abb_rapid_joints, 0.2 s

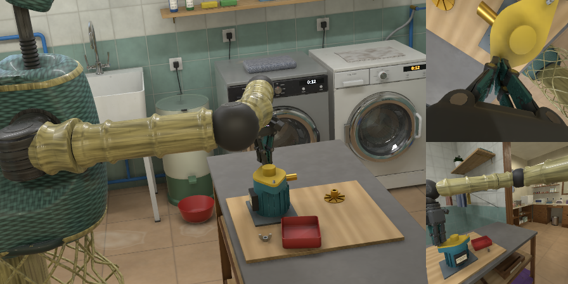R joints 94 8 83 94 94 83 147, 662 214 172, -1 0 -100, -88 -48 1, 3. Torso joints 735. Camera 630 -1585 934, -7 93 -36, 100 4 -9
MoveAbsJ [94.4,8.0,82.9,94.0,94.2,83.3,146.9], vmax, fine, tool0;
g_MoveTo 3.4;
Set_torso [734.9];

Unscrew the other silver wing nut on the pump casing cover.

MoveAbsJ [94.1,8.1,83.2,94.3,93.5,83.5,121.6], vmax, fine, tool0;
g_MoveTo 0.0;
